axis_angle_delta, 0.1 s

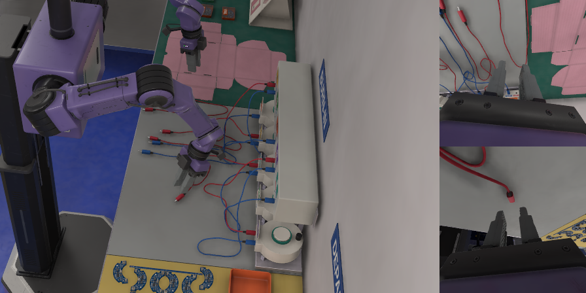R 419 -128 864, -31 -26 -91, 64 -77 0, 26. L 406 311 999, 13 -4 -99, 31 95 0, 27. Base. Camera 500 -1442 2329, 1 72 -70, 99 7 9

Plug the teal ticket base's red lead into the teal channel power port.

right position: 0.0 0.0 -0.8; rotation: 0.62 -0.78 0.05 5.3; gripper: 2.3
left position: 0.0 0.0 0.0
base: 0.0 0.0 0.0
